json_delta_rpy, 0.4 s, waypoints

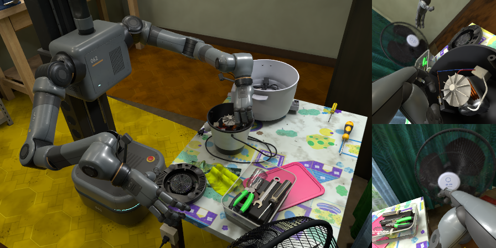R 675 -366 200, 35 67 -66, 87 -49 -3, 96, tips 16 -37 106, 32 130 106, 6 131 107, -20 130 104. L 705 74 137, 24 3 -97, -30 95 -5, 13, tips 17 -26 107, 26 -67 109, 6 -44 75, -13 -40 67. Camera 1025 -787 873, -44 64 -63, 85 52 -6

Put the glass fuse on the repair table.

{"right": {"position": {"x": 0.2, "y": 0.2, "z": 0.0}, "thumb": {"thumb_x": 0.1, "thumb_y": -0.3, "thumb_z": -0.5}, "index": {"index_x": 0.0, "index_y": -0.7, "index_z": 0.7}, "middle": {"middle_x": 0.0, "middle_y": -0.2, "middle_z": 0.2}, "ring": {"ring_x": -0.3, "ring_y": 0.0, "ring_z": -0.1}}, "left": {"position": {"x": 0.9, "y": 0.1, "z": -17.2}, "rotation": {"roll": -0.5, "pitch": 0.0, "yaw": 1.0}, "thumb": {"thumb_x": 0.1, "thumb_y": 0.1, "thumb_z": 0.0}, "index": {"index_x": -0.1, "index_y": -0.2, "index_z": 0.1}, "middle": {"middle_x": 0.0, "middle_y": 0.0, "middle_z": -0.4}, "ring": {"ring_x": 0.0, "ring_y": -0.7, "ring_z": 0.0}}}
